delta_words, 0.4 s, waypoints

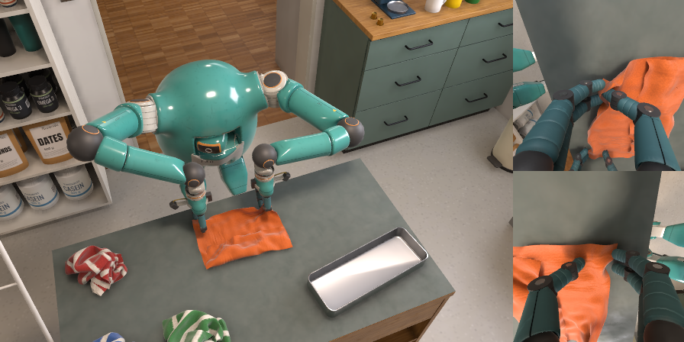R -190 1224 844, 0 100 -1, -32 1 95, 38, tips 0 -28 146, 12 27 147, -12 27 147. L 17 1198 896, 0 100 1, 24 1 -97, 0, tips 0 13 143, 12 1 145, -12 1 143. Base. Camera 2101, -1 76 66, 100 1 0

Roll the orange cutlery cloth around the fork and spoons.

R down 2 tipaway 0 close 25t500510500i500495500m500492500 L right 0t500484492i500516492m500508496 B500500500
